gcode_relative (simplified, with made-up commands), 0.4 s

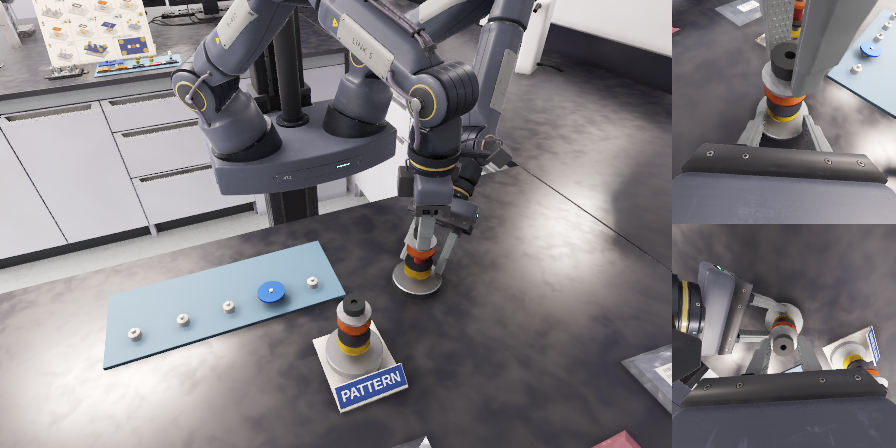R 552 44 114, -1 0 -100, 90 -43 0, 37. L 536 64 31, 43 -63 -65, -82 -57 0, 53. Base. Camera 961 -252 528, -73 27 -63, 37 93 -3

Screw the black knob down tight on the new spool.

T1 G91 G1 X-0.7 Y0.0 Z0.2 A0.0 B0.1 C12.4 S37.1
T2 G91 G1 X0.0 Y-0.3 Z0.0
